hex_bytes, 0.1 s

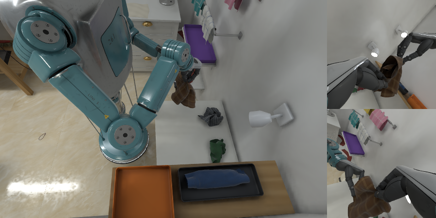R 143 543 475, 0 100 0, 84 0 55, 0, tips 16 38 125, 19 51 126, 4 48 125. L 116 635 509, -18 5 -98, -98 7 18, 0, tips 14 -40 125, 20 -51 126, 5 -50 125. Base. Camera 1079, 7 86 51, 100 -8 0

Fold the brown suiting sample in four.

800800800800800800CAE80276780080889B801800892800800800800800800800FFF800800800800800800800800800800800800
